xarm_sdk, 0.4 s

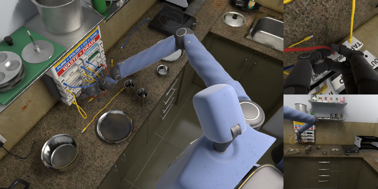R 937 62 131, 57 42 -71, 8 83 55, 0, tips 0 -7 170, 15 8 174, -15 -26 119. Base. Camera 9 381 1502, 41 -37 -83, -67 -75 0
arm.set_servo_cartesian([937.1, 61.8, 131.3, 141.9, 26.1, 155.6])
arm.set_gripper_position(0)
arm.move_thumb(0.0, -7.4, 169.6)
arm.move_index(15.2, 8.1, 173.7)
arm.move_middle(-15.2, -25.6, 119.1)
base.move(0.0, 0.0, 0.0)

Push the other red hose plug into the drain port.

arm.set_servo_cartesian([960.6, 67.5, 130.1, 141.7, 26.2, 155.3])
arm.move_thumb(0.0, 7.0, 160.2)
arm.move_index(15.2, -2.3, 168.9)
arm.move_middle(-15.2, -25.7, 119.2)
base.move(-0.3, -0.1, 0.0)
